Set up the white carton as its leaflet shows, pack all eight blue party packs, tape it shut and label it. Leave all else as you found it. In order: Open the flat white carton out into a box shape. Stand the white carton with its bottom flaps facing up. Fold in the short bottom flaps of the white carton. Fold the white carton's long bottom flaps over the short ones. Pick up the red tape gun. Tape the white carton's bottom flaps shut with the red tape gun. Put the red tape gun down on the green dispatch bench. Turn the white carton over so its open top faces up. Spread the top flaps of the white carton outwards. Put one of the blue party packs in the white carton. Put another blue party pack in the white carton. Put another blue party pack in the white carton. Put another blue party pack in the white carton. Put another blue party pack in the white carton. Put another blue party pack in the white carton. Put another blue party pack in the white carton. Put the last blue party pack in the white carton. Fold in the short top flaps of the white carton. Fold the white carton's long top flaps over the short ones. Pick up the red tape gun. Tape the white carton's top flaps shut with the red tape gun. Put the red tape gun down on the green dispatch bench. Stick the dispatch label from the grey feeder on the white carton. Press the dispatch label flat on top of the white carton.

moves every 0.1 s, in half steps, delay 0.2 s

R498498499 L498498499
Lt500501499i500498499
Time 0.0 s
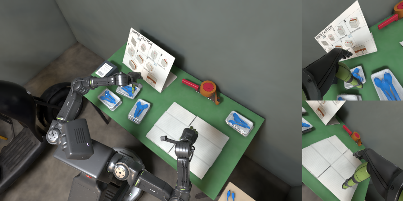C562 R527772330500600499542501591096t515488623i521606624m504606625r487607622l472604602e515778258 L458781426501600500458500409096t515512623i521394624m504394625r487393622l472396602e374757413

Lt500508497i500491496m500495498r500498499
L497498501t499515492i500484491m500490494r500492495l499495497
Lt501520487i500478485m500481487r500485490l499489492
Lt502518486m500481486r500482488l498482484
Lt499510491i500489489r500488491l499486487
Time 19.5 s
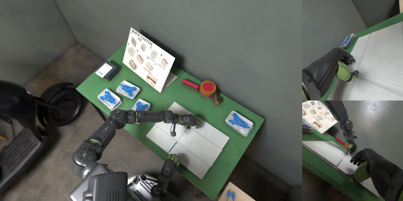C562 R510811313531579553539438568041t515516625i521571625m504572625r487572621l472574609e548776227 L546818364531595500405531499033t516476624i521428625m504428625r488427622l472425609e436759359

Rt499500500i500502501m500501501 Lt497507501
R502500501t499496501
R503504502
R510520511499500502500 Lt497507501
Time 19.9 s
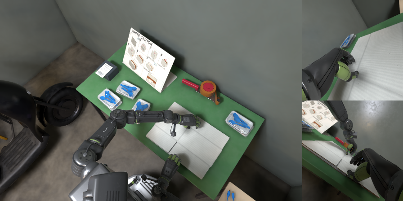C562 R510812313531579553539438568024t516529623i521566624m504569624r487572621l472574609e548775226 L546818364531595500405531499034t515477624i521428625m504428625r488427622l472425609e436759359

R517536519496500502500
R519540523495500504500e500498512 Lt497508501
R519534523496500502500
R519524523
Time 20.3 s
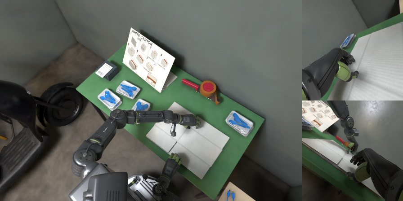C562 R512816315531579552539439569035t515522624i521572626m504572625r487572621l472574609e548776227 L546818364531595500405531499034t515477624i521428625m504428625r488427622l472425609e437759359

R517514519
R514504515499500502500 Lt497508501
R512504512
R512504512
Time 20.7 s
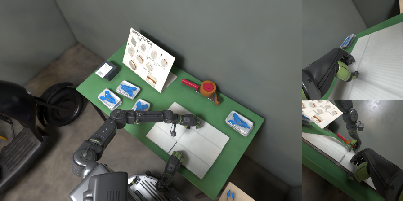C562 R516821319530580551540441570034t515523624i521572626m504572625r487572621l472574609e548775229 L546818364531595500405531499034t515477624i521428625m504428625r488427622l472425609e437759359

R514502513501500498500 Lt498509501
R513494510505500496500
R509486508508500493500
R508478507511502493500e502498504
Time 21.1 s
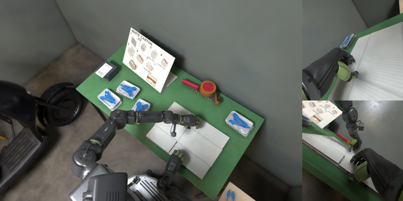C562 R517820321529581551540441570037t515520624i521572626m504572625r487572621l472574609e548775229 L546818364531595500405531499034t514477624i521428625m504428625r488427622l472425609e437759359

R506470506513502494500t500506500 Lt500511501
R510462511514500492500t500508500 Lt500511502
R516456516515500490500t500511500 Lt500512502
R521452524514500492500t500514499 Lt501513502
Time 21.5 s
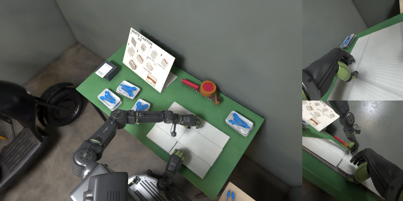C562 R518816321533576557538434565043t515514625i521572626m504572625r487572621l472574609e549774229 L546818364531595500405531499033t514476624i521428625m504428625r488427622l472425609e437759359

R526450531506500497500t501516498e517476515 Lt503516502
R534450541497500501500t501519498e524466523 Lt506519502
R542454550491502504500t501521497e524462526 Lt510521503
R547464558484502507500t502522497e524458530 Lt513523503
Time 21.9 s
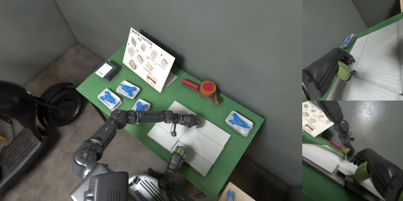C562 R521808325535571561535430562046t514511625i521572626m504572625r487572621l472574609e551772230 L547818365532595501405532500028t508471623i521428625m504428625r488427622l472425609e437760359

R552474565481500509500t502521496e521454535 Lt514523503
R552490565480500511500t503515497e516460537 Lt515523502
R550498562482500510500t502509498e511466537 Lt515524501
R542506550485500510500t501503500e506472534 Lt516524501
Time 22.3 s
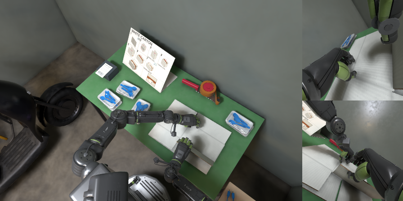C562 R531800337529581550540442571028t515529623i521572626m504572625r487572621l472574609e556761238 L547818365532595501405532500030t510473624i521428625m504428625r488427622l472425609e437759359

R533510538489500507500t501498501 Lt516524501
R517506522494500503500t500494502 Lt515523501
Rt500492503 Lt514523501
Rt499491503
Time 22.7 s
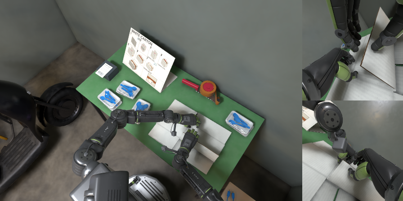C562 R538802347523588541544453576023t516534622i521572626m504572625r487572621l472574609e557756244 L547818366532595501405532500033t515476624i521428625m504428625r488427622l472425609e437759359

R497502494t499491502
R484498477504500498500t499491501
R466494455507500495500t499492501 Lt510521500
R445492431513500494500t499494500e496528463 Lt509521500
